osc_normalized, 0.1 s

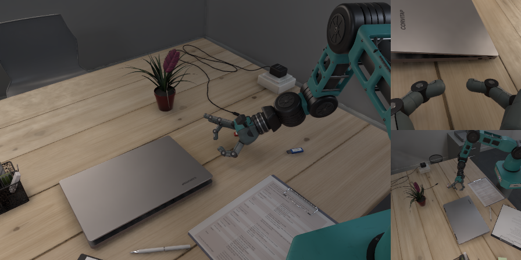R 520 177 65, 18 85 -49, 90 7 44, 22, tips 0 -19 108, 19 85 109, 0 18 109, -19 85 109. Camera -127 442 676, 74 -23 -63, -29 -96 1

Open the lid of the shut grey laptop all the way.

[0.000, 0.000, 0.000, 0.000, 0.000, 0.000, 0.06, 0.000, -0.076, 0.045, 0.000, 0.000, 0.000, 0.000, 0.079, 0.042, 0.000, 0.000, 0.000]
